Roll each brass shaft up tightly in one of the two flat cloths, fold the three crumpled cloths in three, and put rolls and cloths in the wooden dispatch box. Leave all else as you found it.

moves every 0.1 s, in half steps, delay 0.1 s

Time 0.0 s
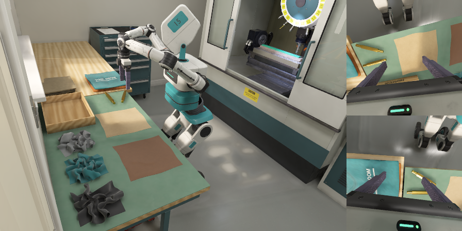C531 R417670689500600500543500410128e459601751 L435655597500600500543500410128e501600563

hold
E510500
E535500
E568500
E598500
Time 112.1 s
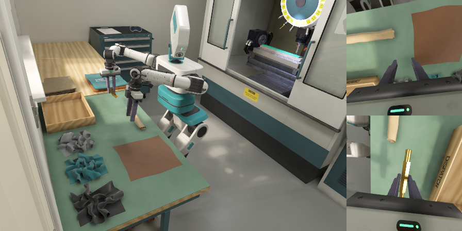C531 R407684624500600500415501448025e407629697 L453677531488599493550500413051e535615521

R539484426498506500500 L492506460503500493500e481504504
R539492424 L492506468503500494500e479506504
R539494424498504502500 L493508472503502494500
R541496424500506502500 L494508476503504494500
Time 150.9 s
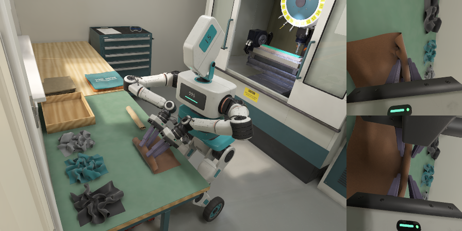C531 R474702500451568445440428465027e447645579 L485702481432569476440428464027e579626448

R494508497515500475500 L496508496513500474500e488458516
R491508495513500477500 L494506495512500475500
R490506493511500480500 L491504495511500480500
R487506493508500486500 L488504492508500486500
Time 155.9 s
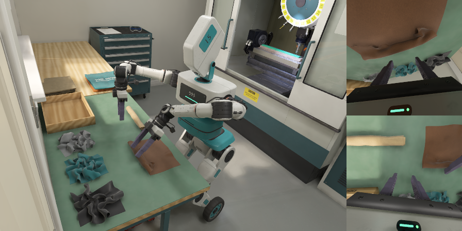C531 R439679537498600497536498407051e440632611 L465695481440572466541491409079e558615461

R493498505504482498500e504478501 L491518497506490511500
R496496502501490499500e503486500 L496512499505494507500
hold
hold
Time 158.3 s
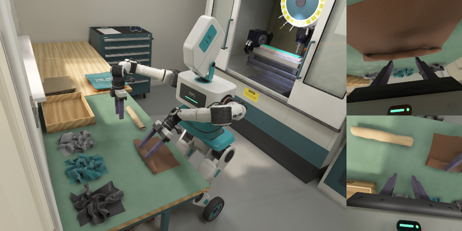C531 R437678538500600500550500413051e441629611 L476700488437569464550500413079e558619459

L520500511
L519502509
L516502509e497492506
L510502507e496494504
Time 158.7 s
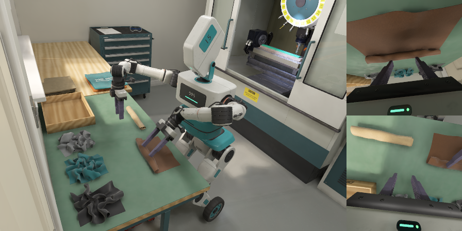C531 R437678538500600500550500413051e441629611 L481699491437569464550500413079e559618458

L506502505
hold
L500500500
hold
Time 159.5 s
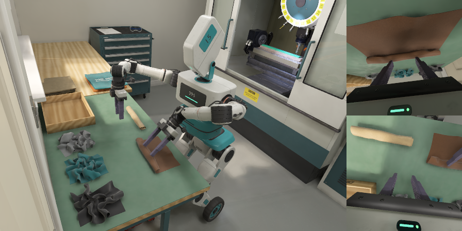C531 R437678538500600500550500413051e441629611 L482699491437569464550500413079e559617459

L481498488
L470510483
L465520481
L470526483
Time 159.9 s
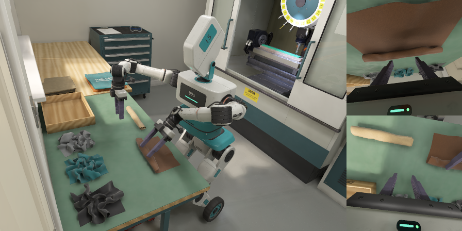C531 R437678538500600500550500413051e441629611 L477700488438569464550500413079e558618459

L477526487e489512503
L491518495e493508502
R500500500 L507508504e497504500
L516500509
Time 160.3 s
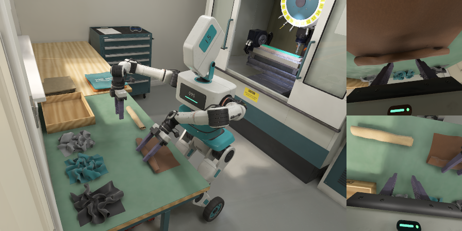C531 R437678538500600500550500413051e441629611 L473705486438569464550500413079e556621459

L520494513
L523490513
L523490513
L522492512
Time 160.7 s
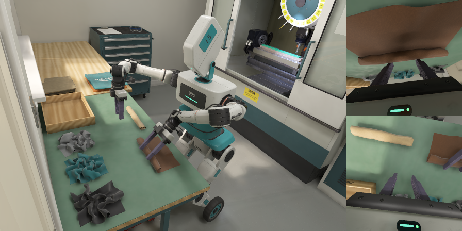C531 R437678538500600500550500413051e441629611 L478703489437569464550500413079e557621459

L522490512
L523490513
L523490513
L522492512e503490503
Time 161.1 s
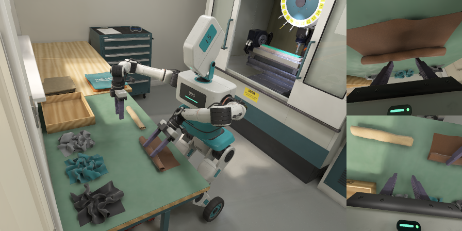C531 R437678538500600500550500413051e441629611 L483701492437569464550500413079e558619458

L523496513e500488506
L523498513
L523498513
L522500512
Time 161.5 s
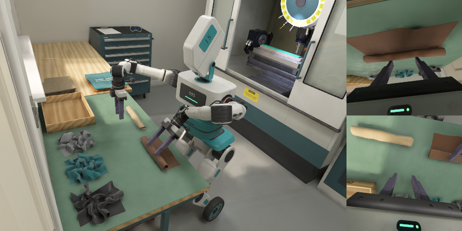C531 R437678538500600500550500413051e441629611 L488699495437569464550500413079e558617459

L517502511
L512502508
L507500504
hold
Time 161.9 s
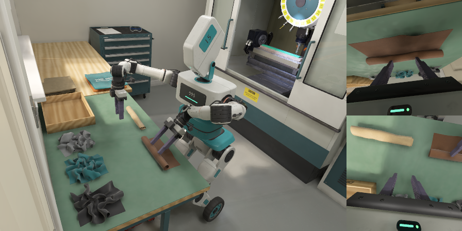C531 R437678538500600500550500413051e441629611 L491699497437569464550500413079e558617459

hold
hold
hold
hold
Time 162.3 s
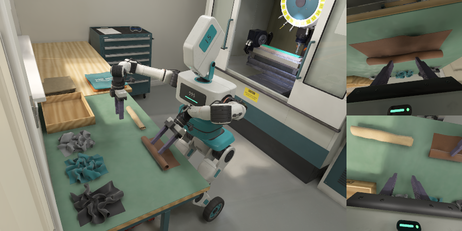C531 R437678538500600500550500413051e441629611 L492699497438569464550500413079e558617459

hold
L500496500
L497494500
L488492495
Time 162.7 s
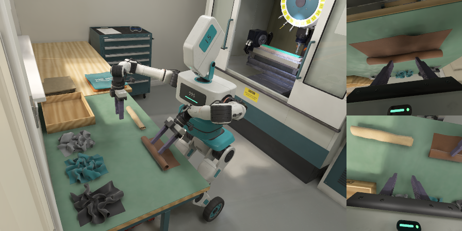C531 R437678538500600500550500413051e441629611 L491699497437569464550500413079e558617459

L478494488
L470504480e503498500
L462516476
L461524477
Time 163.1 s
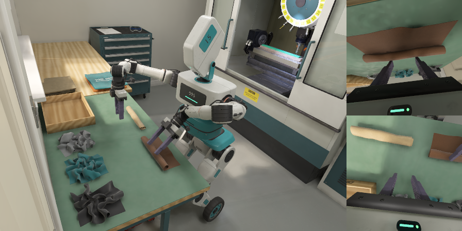C531 R437678538500600500550500413051e441629611 L486699494438569464550500413079e559617459

L468528481
L486522492
L503514503
L516504509
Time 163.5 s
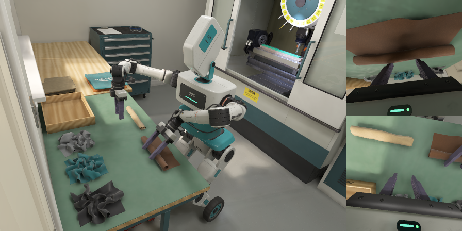C531 R437678538500600500550500413051e441629611 L481704491438569464550500413079e557621459

L520496511
L522490512
L523490513
L523490513e500486506
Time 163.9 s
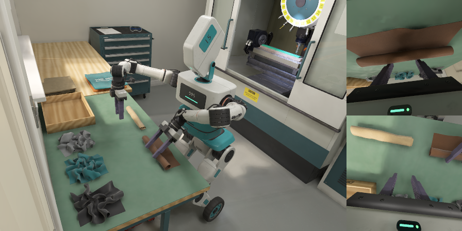C531 R437678538500600500550500413051e441629611 L485703493437569464550500413079e557621458

L523490513
L523490513
L522488512
L522490512503500497500
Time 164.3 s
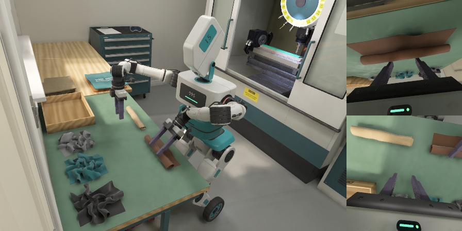C531 R437678538500600500550500413051e441629611 L490701496437569464550500413079e557619459

L523494513503500494500
L525498515504500490500
L525498515507500487500
L522500515508500488500
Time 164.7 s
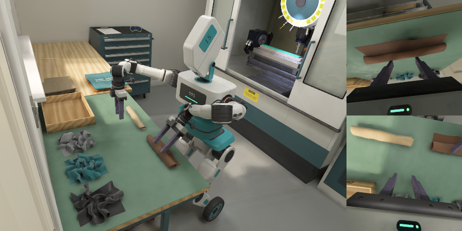C531 R437678538500600500550500413051e441629611 L496699499441573466550500413079e559617459

L517502511507500490500e509486503
L512502508504500493500e504490501
L507502504e503498500
L503502500501500499500
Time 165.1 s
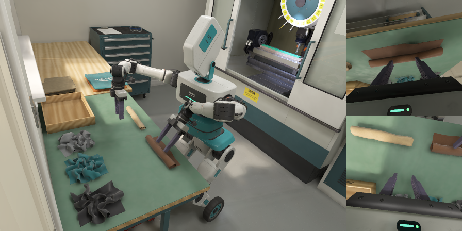C531 R437678538500600500550500413051e441629611 L499699502446578469550500413079e561614459

L500500500
hold
hold
L500496500
L499492499
